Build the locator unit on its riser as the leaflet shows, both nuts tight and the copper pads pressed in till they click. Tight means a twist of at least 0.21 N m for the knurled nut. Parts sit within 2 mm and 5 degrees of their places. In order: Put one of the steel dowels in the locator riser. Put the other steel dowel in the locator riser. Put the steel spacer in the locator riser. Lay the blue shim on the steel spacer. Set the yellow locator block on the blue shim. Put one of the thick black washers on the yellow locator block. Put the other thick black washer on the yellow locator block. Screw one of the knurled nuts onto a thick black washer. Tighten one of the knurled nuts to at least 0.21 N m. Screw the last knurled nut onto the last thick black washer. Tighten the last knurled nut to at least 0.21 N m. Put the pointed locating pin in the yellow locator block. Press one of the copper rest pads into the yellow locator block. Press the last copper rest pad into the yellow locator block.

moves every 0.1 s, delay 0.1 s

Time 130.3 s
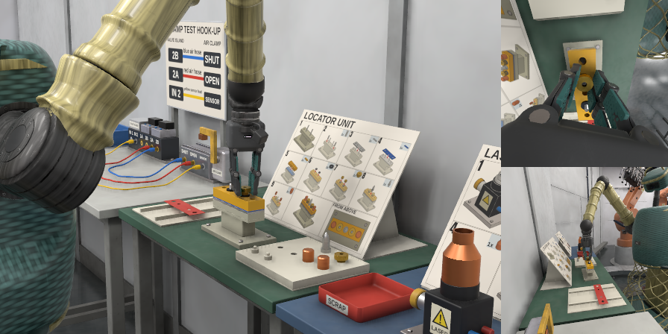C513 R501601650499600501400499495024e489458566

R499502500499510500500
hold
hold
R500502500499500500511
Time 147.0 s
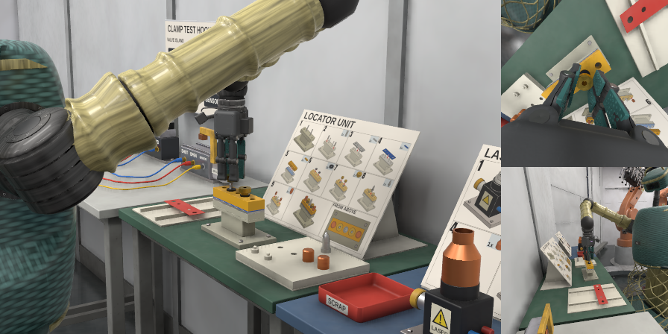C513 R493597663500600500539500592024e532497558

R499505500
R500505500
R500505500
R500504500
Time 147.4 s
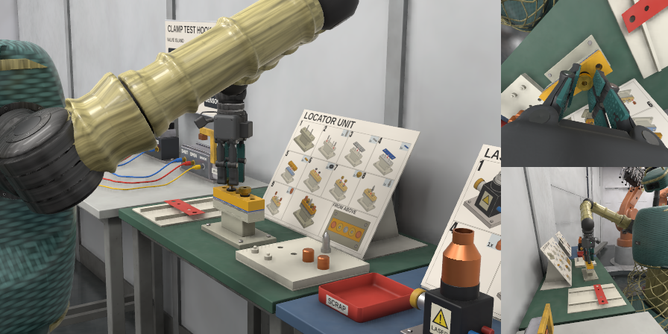C513 R493600663500600500539500592024e533498558

R500502500
R500502500
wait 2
R500502500500522500500
R500502500500544500500
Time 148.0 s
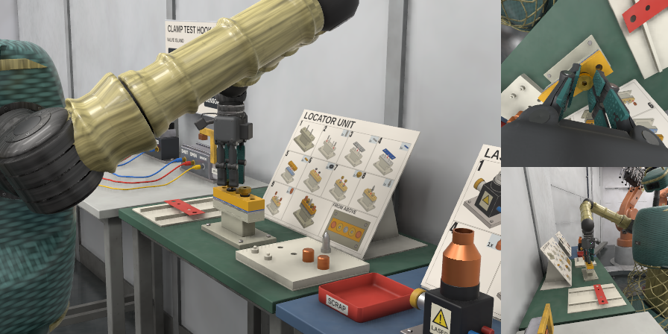C513 R493600663500600500543500590024e532497559

R500502500500551500500
R500503500500551500500
R500503500500551499500
R500503500499552499500
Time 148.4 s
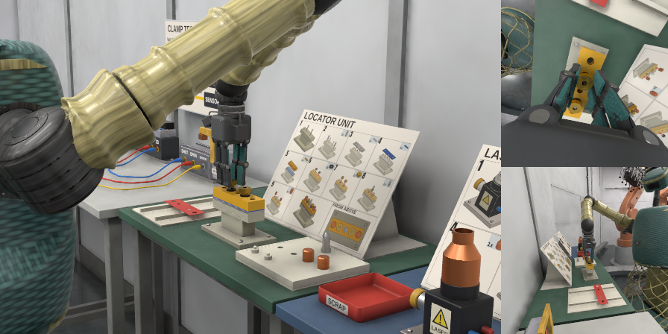C513 R493600663500600501593500536024e525488560

R500503500499551500500e476475510
R500503500499551499500
R500503500499552499500
R500503500499551499500
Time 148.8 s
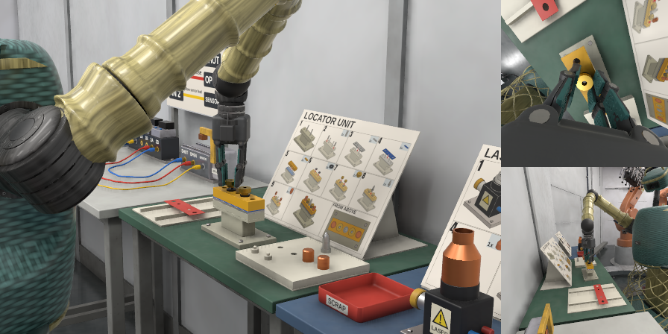C513 R493600663500600501592500460024e515477564

R500503500499552499500
R500503500499552499500e466478514
R500503500499551499500
R500503500499551499500e462480516
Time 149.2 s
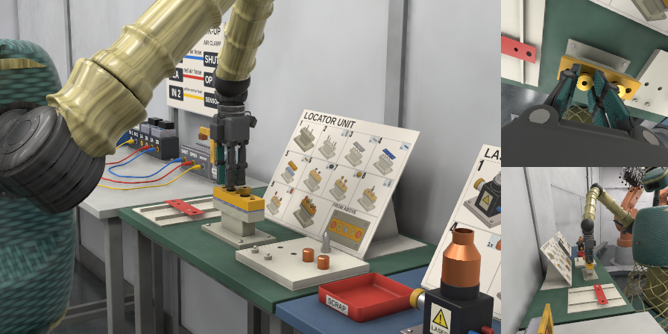C513 R493600663500600500537500407024e502468569

R500504500499552500500
R500504500499551499500
R500504500499551499500e457485519
R500504500498551500500e457488519
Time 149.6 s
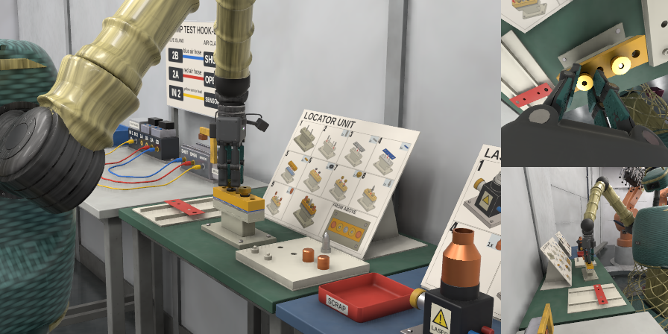C513 R493600663500600501461500408024e486461575

R500504500498552499500e461491518
R500504500499551499500e476496512
R500504499499551500500e490499506
R500504499499548500500e497501503
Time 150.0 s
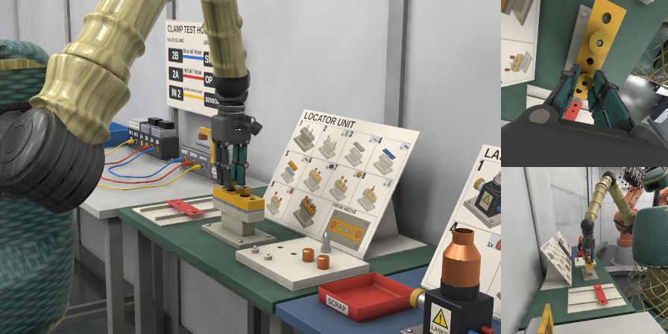C513 R493600663500600500408500461024e475458579

R500504499499530500500e500501503
R500504500499510500500e501502502
Re501502502
hold
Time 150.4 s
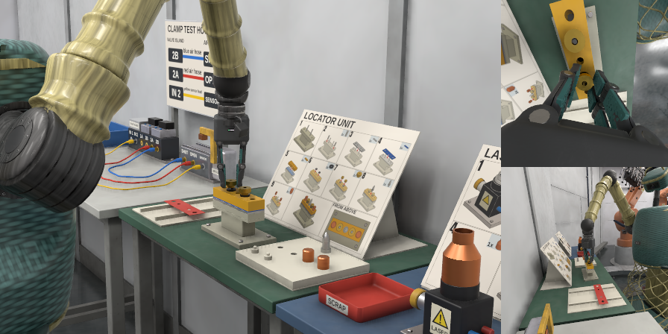C513 R493600663500600500400500497024e475458579

R500504499500500500511
hold
R500503500
hold
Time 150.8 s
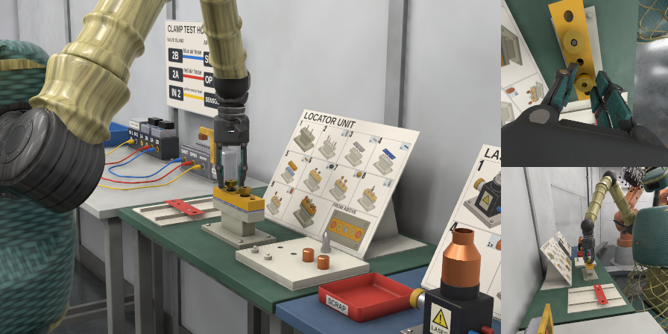C513 R494601663500600500400500497035e476458580

R499499500500496500500
R499499500500478500500
R500500500500458500500
R501500500500449500500
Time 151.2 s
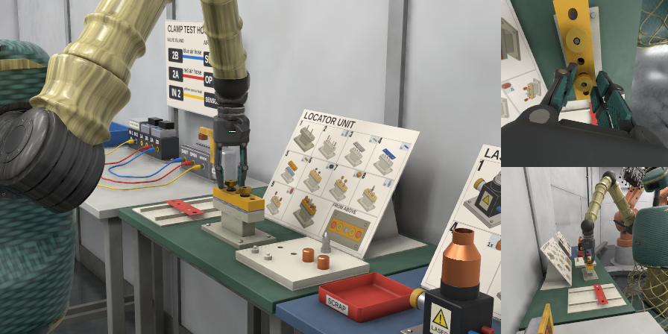C513 R493601663500600500403500474035e483460577

R500500500500448500500
R499500500500448500500
R500500500500448501500e537518486
R500500500500447501500
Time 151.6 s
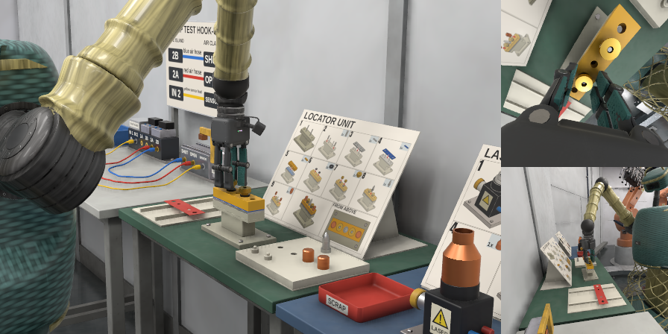C513 R493601663500600499452500412035e500467570

R500500500501448500500
R499500500501448500500
R499500500500448501500
R500500500500448501500
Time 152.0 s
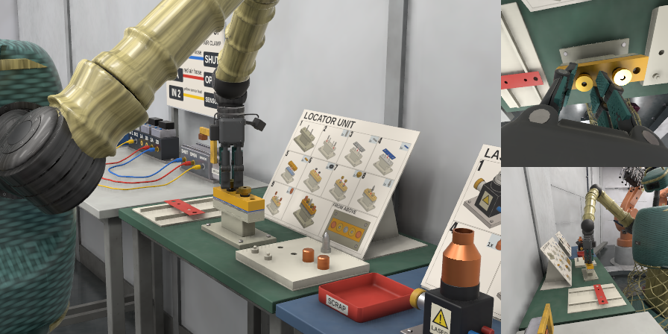C513 R493601663500600500530500405035e515478565

R500500501500448500500e524522492
R500500500500448500500
R499500500500448500500
R500501500501448501500
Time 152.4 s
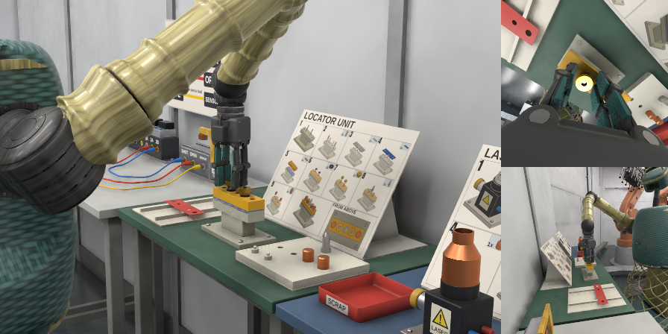C513 R493601663501600500589499455035e525488561

R500500500500447501500
R500500500500448500500e515520496
R500500500501448500500
R499500500500447500500
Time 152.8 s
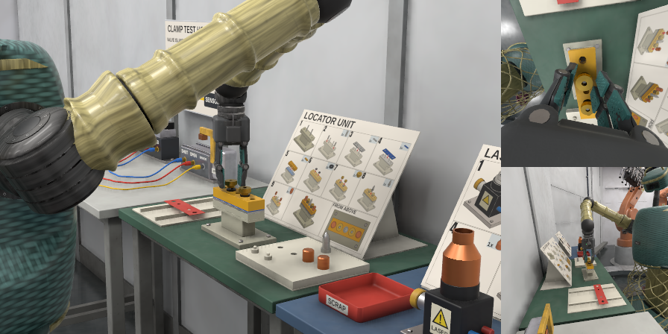C513 R493601663500600500594500533035e533498558

R500500500500448500500
R500500501500448500500
R499500500500448500500
R499500500500448500500
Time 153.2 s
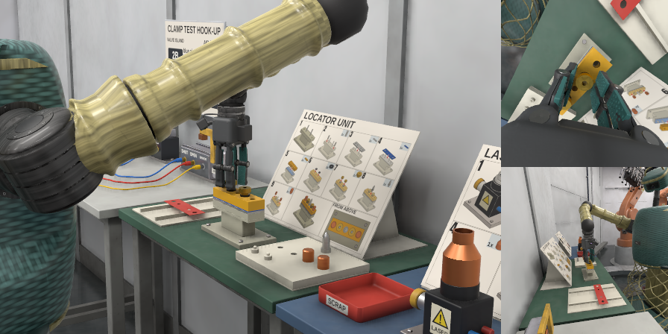C513 R493601663500600500542499591035e538507557

R500500500500448500500
R500500500500448501500
R500500500500447501500
R500501500500448500500
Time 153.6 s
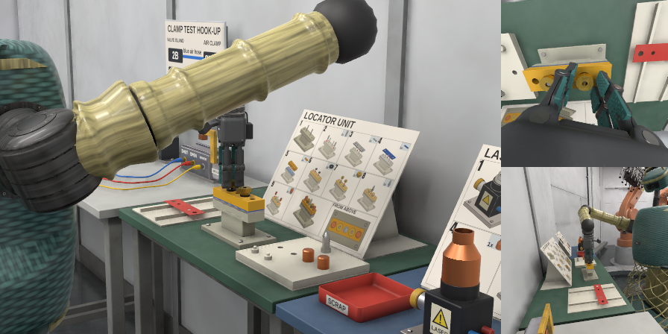C513 R493601663499600500464500593035e541514556

R499500500500452500500
R499500500500470500500
R500500501500489500500
R500500500
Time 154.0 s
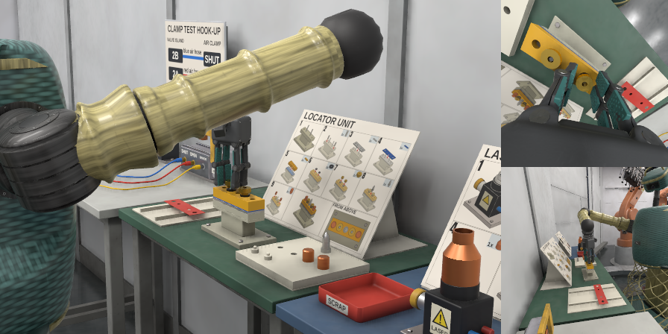C513 R493601663499600500419500559035e543518556

hold
R500500500500501500479
hold
hold
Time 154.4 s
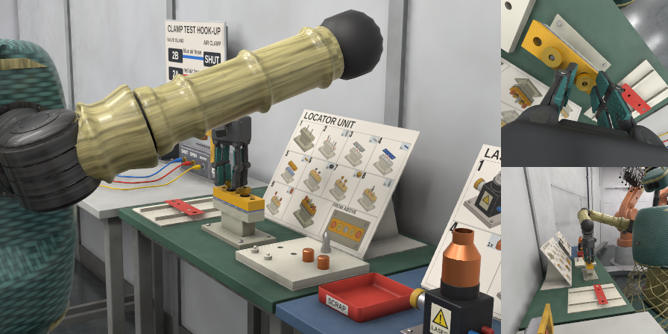C513 R493601663499600500419500559025e543518556

hold
R500500500500502500500
R500500500500519499500
R500500500500540499500
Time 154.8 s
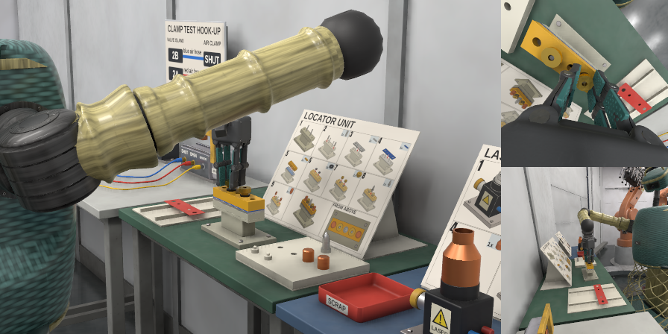C513 R493601663499600500422499563024e542517556

R500500500500550500500
R500500500500552500500
R500500500500551499500
R500500500499551499500
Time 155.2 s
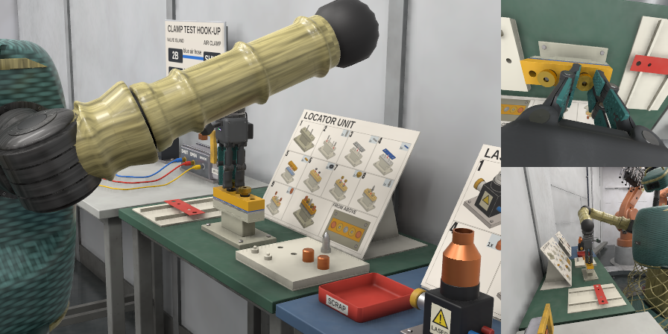C513 R493601663500600501486499599024e540510557

R500500500499551500500
R500500500499551500500
R500500500499552500500
R500500500499551500500
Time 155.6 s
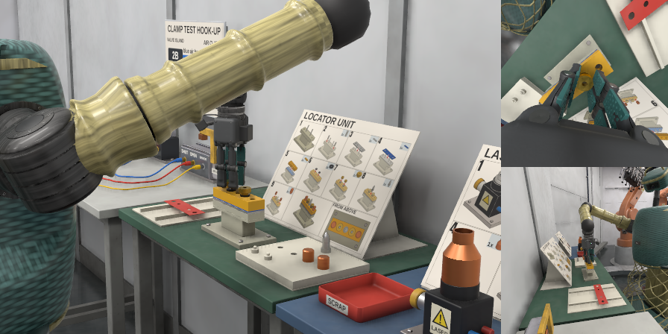C513 R493601663500600501560500580024e536502558

R500500500499551500500
R500500500499551500500
R500500500499551500500
R500500500499551500500
